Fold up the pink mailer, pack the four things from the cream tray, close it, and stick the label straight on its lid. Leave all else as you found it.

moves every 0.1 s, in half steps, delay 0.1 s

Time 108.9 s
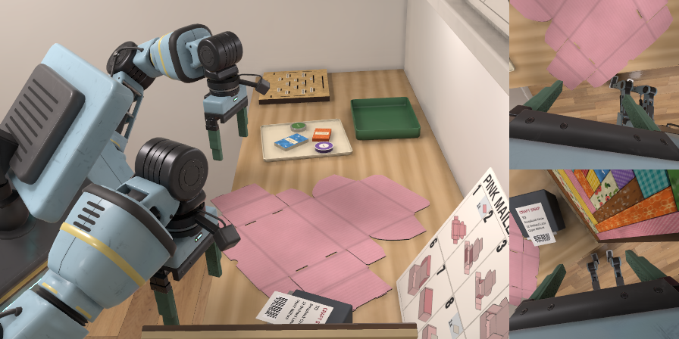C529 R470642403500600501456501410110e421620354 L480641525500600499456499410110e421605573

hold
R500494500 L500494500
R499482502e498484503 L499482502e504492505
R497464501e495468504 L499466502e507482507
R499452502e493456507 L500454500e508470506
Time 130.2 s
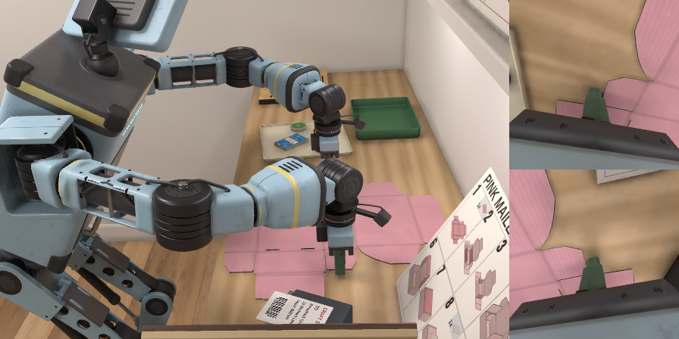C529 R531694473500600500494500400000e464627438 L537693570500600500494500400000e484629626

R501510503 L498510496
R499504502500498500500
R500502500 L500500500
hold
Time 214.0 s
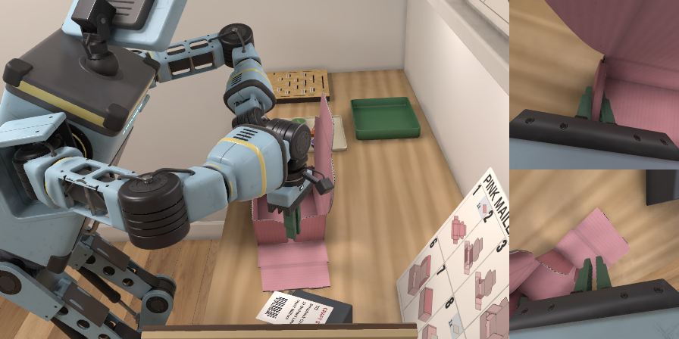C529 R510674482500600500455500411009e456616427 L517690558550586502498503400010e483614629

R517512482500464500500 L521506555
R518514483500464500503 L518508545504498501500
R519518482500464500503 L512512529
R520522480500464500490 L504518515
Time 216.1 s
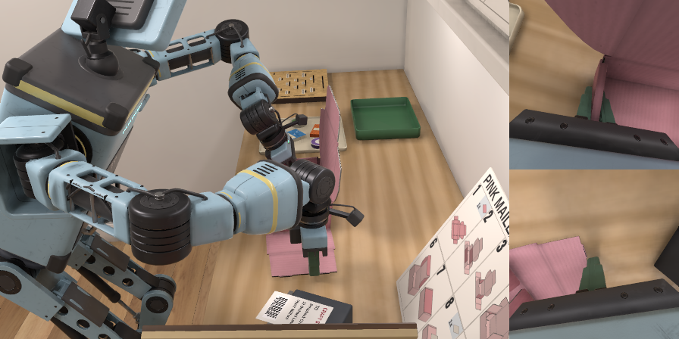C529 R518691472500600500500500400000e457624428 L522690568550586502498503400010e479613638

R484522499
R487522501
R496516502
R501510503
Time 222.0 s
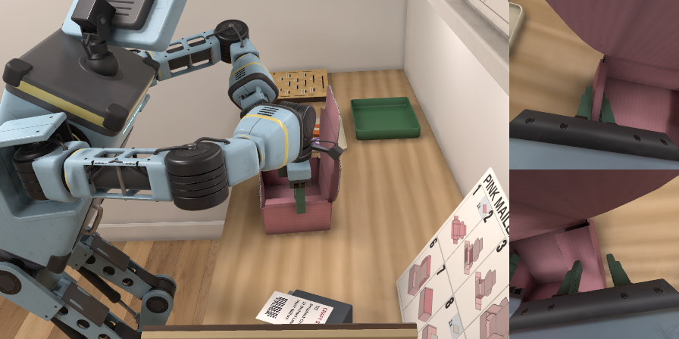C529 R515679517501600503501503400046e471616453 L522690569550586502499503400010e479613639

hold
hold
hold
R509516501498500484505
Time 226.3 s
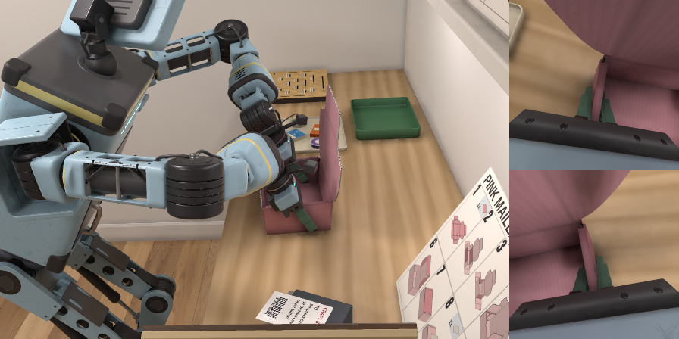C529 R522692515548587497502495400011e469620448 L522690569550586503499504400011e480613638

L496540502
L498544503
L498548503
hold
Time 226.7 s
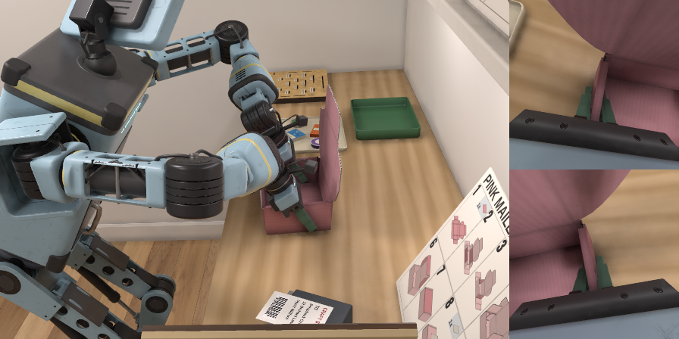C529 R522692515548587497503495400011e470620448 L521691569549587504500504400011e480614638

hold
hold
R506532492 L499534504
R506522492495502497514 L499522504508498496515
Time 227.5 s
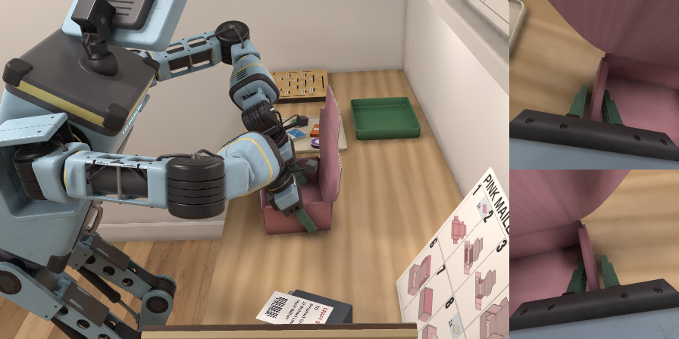C529 R522692514548588496502494400018e469619448 L521691569549587505500505400019e480614638

R504496501502500497500 L501496498499498494500e501492496
R502496501504500498500 L501496498498500496500
R502496501
L500500500498500499500
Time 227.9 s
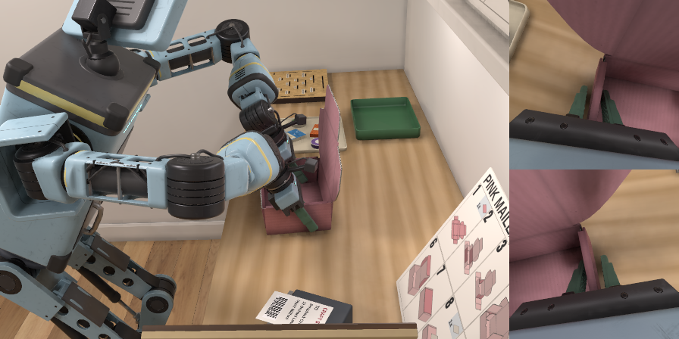C529 R522691514550587497501496400025e469619447 L521690569550586504501504400026e480613638

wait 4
R498502499
hold
hold
hold
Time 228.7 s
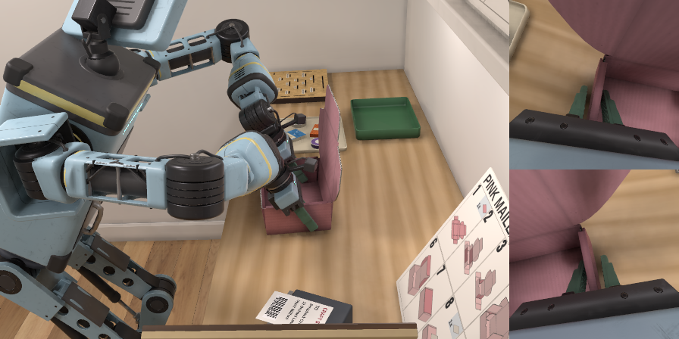C529 R522690514550587497501496400025e469619447 L521690569551586504501504400026e479613638

R484474499501500506505 L484472499498500506505
R468444501503500509500 L468440501498500511506
R458420499504500512500 L459420511496496514500
R457414493502500516503 L457422525493494517508e472458539
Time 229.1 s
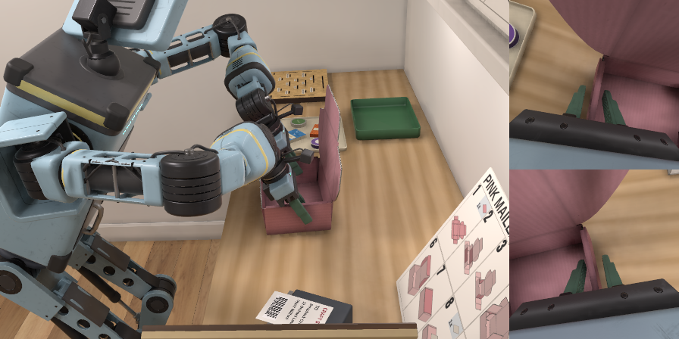C529 R518682514546589499502498400030e468616445 L517681569546589503501503400032e478609640

R461412479501500517500 L467440553492488519500e461468558
R466412468501500520504e470448469 L479464582493480522509e453488575
R468414457501500520500 L487484599493478522500e448502578
R473416451500500522504 L494490604494478520508
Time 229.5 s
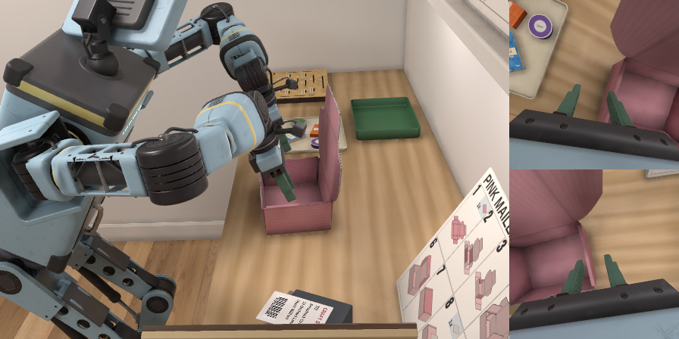C529 R509661508533594500502500400037e461602437 L511669585531595502514498401049e467603657

R475422450498502521500 L497496603495476518500
R478426454500502519500 L499498603495476518508
R480438461499500516500 L504500603495476518500
R485450468499500512500 L507500603497476519509e457508539
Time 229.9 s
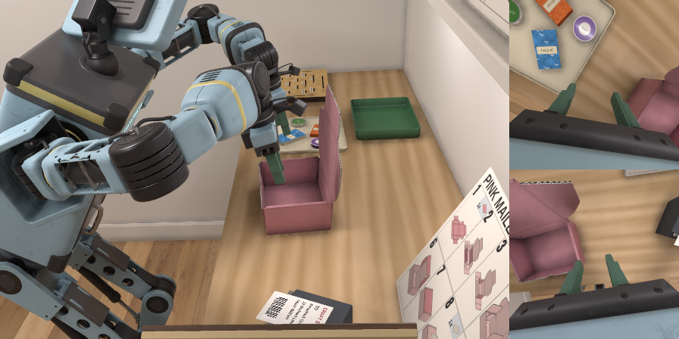C529 R504645498520598500501500400041e455597432 L511668608517598503532497405065e456607670

R493472481500500507500 L510502600497478519500
R497492493499500504506 L513504597495478518505
R500502500499500502500 L511522589496480517500
L510540576497482512500
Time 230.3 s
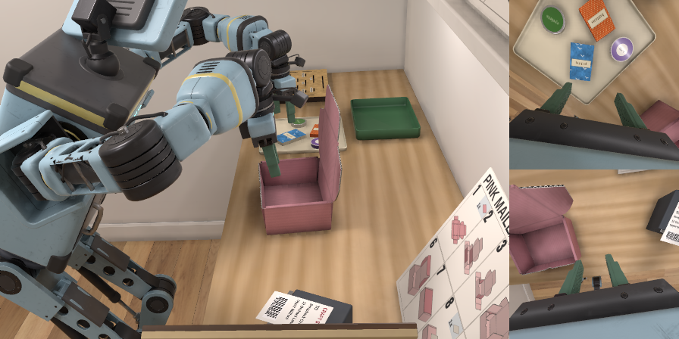C529 R503641496517599500501500400047e453596431 L513670629503600501547499412079e449610676

R500500500500500500497 L505552547498490506500
R500500500 L502550518501496503500
L501532503e504504498
L500512500e501494498
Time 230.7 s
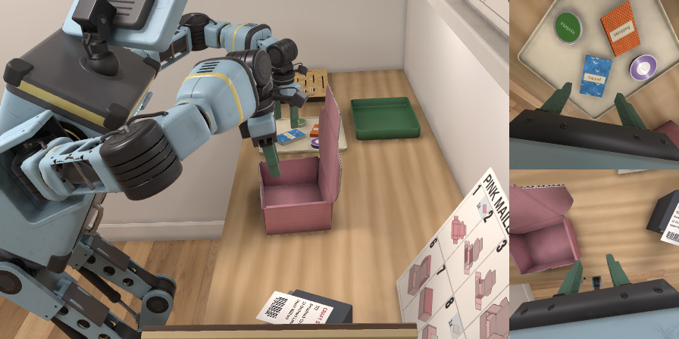C529 R503641496517599500501500400044e453596431 L514680635500600500551501414079e449614677

Le500498500
L500500500
hold
hold
L508528506500498500500
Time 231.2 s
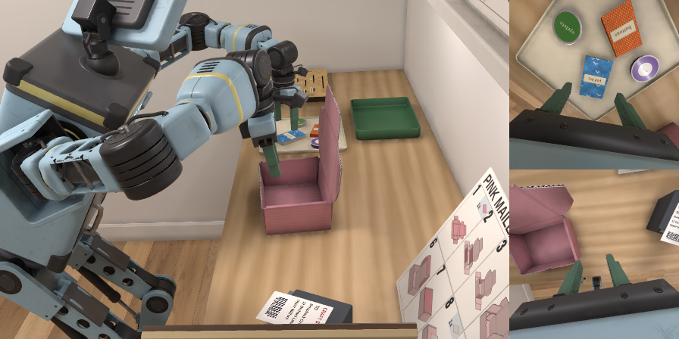C529 R503641496517599500501500400044e453596431 L514680635500600501551500414079e449614677

L514556512500496500500
L509560511
L504546505
L502524501
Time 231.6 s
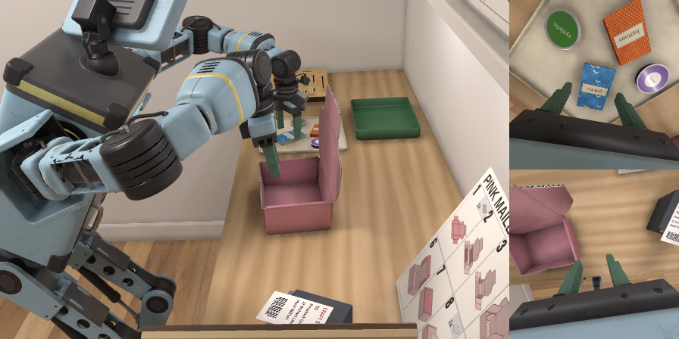C529 R503642496517599500501500400044e453596431 L516689637500600500553501415079e450617676

L500508500
hold
L500500500500500500466
hold
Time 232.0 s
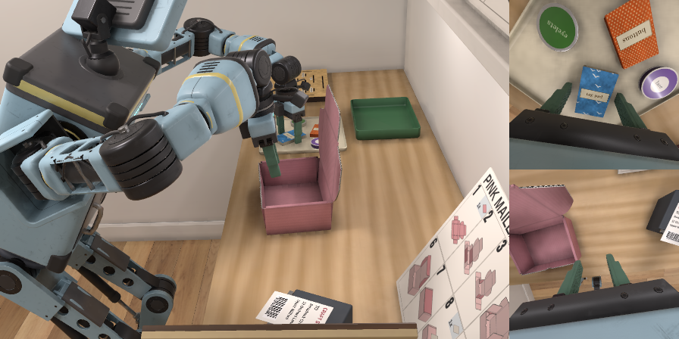C529 R503641496517599500501500400044e453596431 L516692637500600500553500415074e451618676

L500500500
hold
hold
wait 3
L500468500e496484502
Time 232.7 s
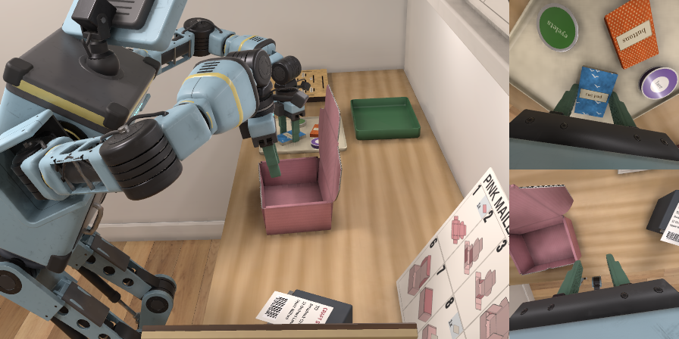C529 R503641496517599500501500400044e453596431 L516692637500600500553500415055e451618676

L499432497e492474502
L499410490e492468502
L494410479499502502500e497470498
L490426450499508502500e510472488
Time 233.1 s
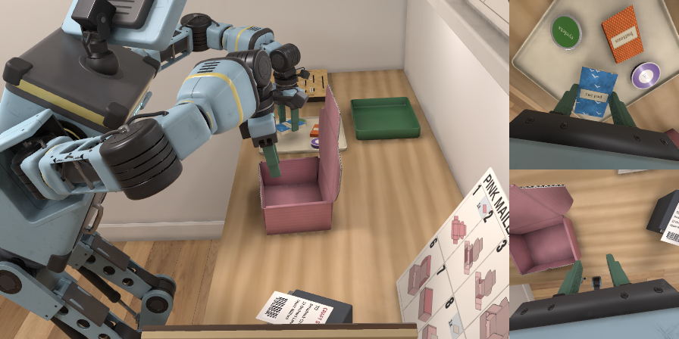C529 R503642496517599500501500400044e453596431 L516678636500600500553500415055e449612676

L487452422500512500500e524476478
L485476404502514501500e535478468
L483490398500516500500
L486496397500516500500
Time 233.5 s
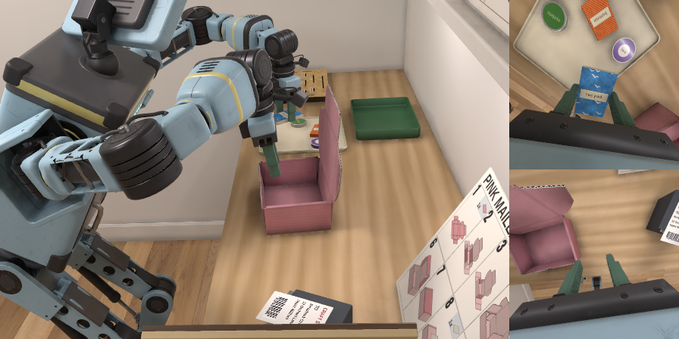C529 R503641496517599500501500400044e453596431 L513668618500600501545501410055e456607670

R500500500 L488498399500514500500
L493498397500516500500e550486442
L499496396498516499500e549484437
L502496396498516499500e548486431
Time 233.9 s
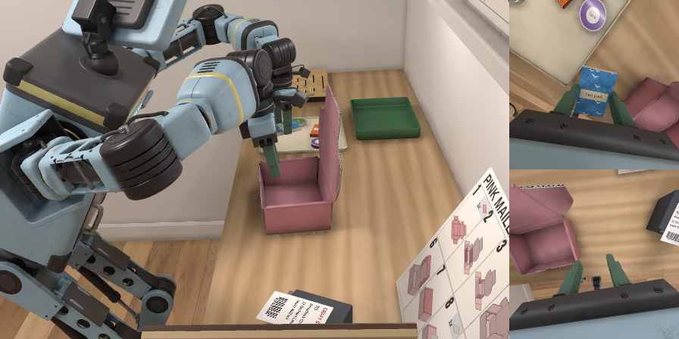C529 R503641496517599500501500400044e453596431 L510668596500600501534501406055e467604658

L502498396500516500500e546490427
L503496397500514500500e544490419
L503496397500514500500e539490416
L503496397500516500500
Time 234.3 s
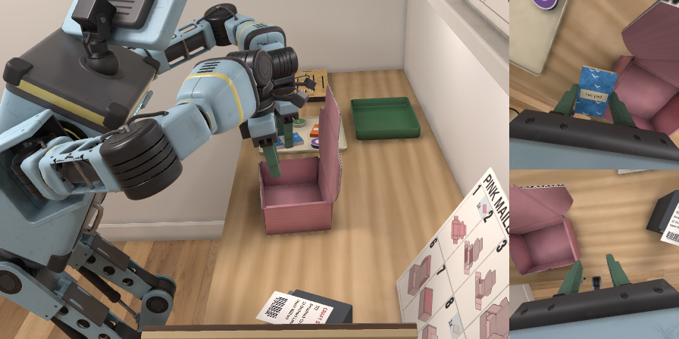C529 R503642496517599500501500400044e453596431 L510667573500600501523501403055e476602640

L503496397500516500500
L503496397498516499500
L503498397498516499500e519502410
L502506398498516499500e515504405
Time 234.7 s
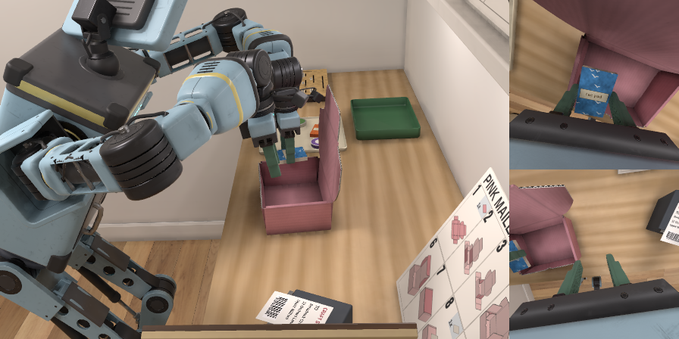C529 R503641496517599500501500400044e453596431 L511667554500600501513501401055e481603625

L502520406500514500500e511514407
L504552433500510500500e509530432
L502582461498506499500
L503590485
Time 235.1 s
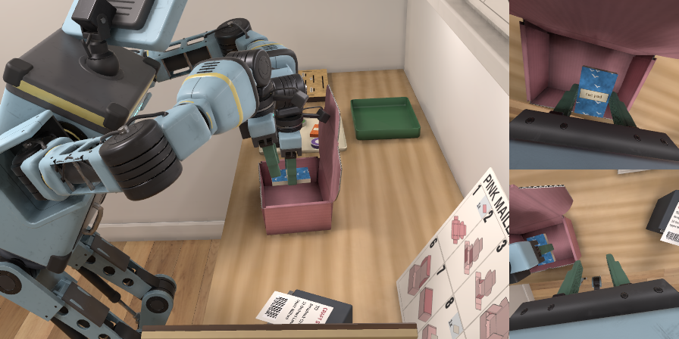C529 R503642496517599500501500400044e453596431 L511674533499600501502501400055e484609605

L501584498
L501568503501500498500
L499550502
L500526500500500500500
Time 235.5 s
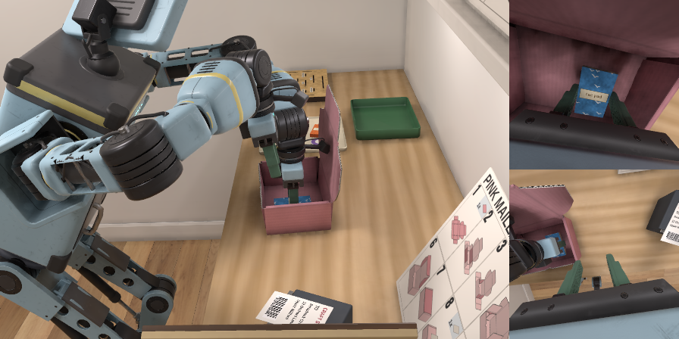C529 R503642496517599500501500400044e453596431 L511691532500600500501500400055e485617604

hold
hold
hold
L500502500500500500514
L500502500500500500511
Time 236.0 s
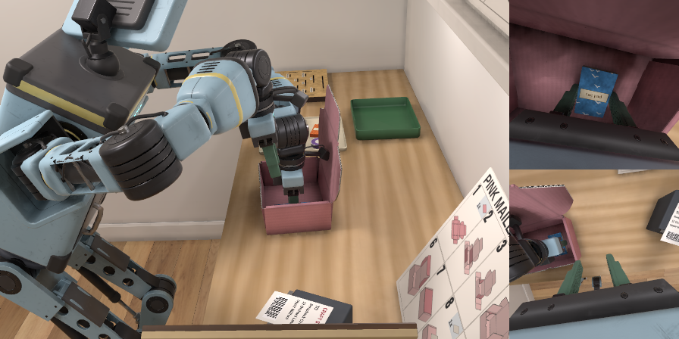C529 R503642496517599500501500400044e453596431 L511693532500600500501500400055e485618604

hold
hold
L500480500e499484497
L500448500e498468503
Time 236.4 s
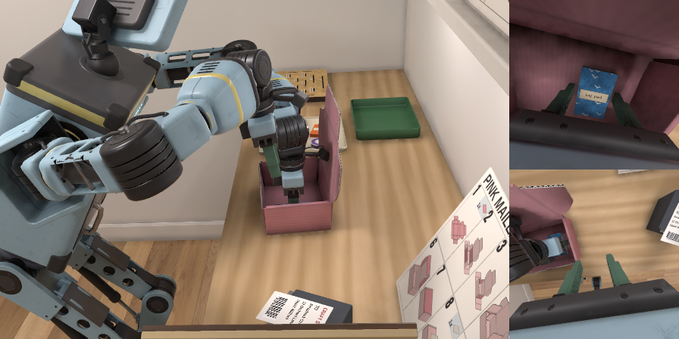C529 R503642496517599500501500400044e453596431 L511693532500600500502500400066e485617604

L500420500e496454507
Re498498499 L498404503e493448510
L500406522500494500500e492444523
L499424552501484498500
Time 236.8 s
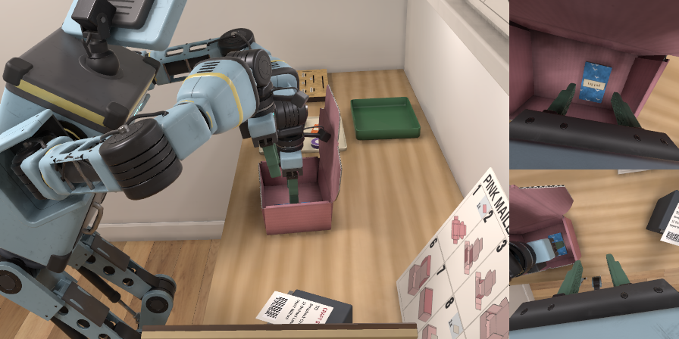C529 R503642496517599500501500400044e453596431 L511675533500600500502500400066e484606607

L499450578502474497505
L497480596504468498500
L495498605505466496497
L496502608505466496500e475486592
